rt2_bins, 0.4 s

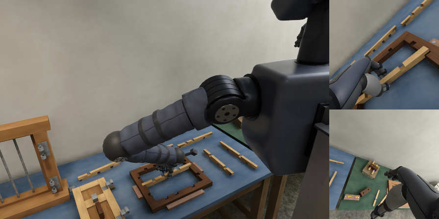R 459 -313 1485, 0 0 -100, 100 0 0, 96, tips 15 -12 123, 21 106 124, 4 106 125, -13 107 122, -28 104 102. L 397 334 915, 5 4 -100, -95 -31 -6, 10, tips 15 -34 124, 23 -60 125, 6 -59 126, -10 -41 61, -21 -41 55. Base. Camera -445 432 1653, 90 -10 -41, -13 -99 -4

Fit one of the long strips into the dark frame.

0 128 128 128 128 128 128 0 128 128 128 128 128 128 128 128 128 128 128 128 128 128 128 126 128 128 128 129 124 255 128 128 128 128 128 128 128 128 128 128 128 128 128 128 128 128 128 128
